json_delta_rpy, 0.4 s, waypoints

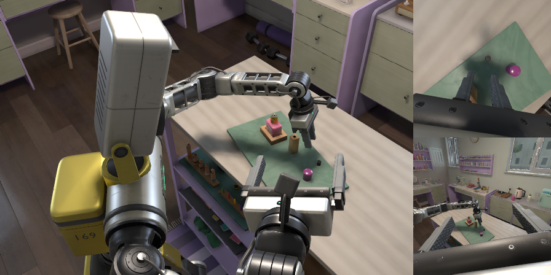R 342 -201 536, 42 90 -9, 89 -38 25, 110. L 554 268 97, 22 -14 -96, -57 -82 -1, 30. Base. Camera 183 -608 1008, 4 72 -69, 99 -13 -8

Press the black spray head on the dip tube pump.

{"right": {"position": {"x": 0.1, "y": -0.1, "z": -0.1}}, "left": {"position": {"x": 17.1, "y": -31.3, "z": -35.6}, "rotation": {"roll": -2.9, "pitch": -3.2, "yaw": 38.7}, "grip": 0.25}, "base": {"forward": -0.4, "left": 0.0, "turn_left": 0.0}}
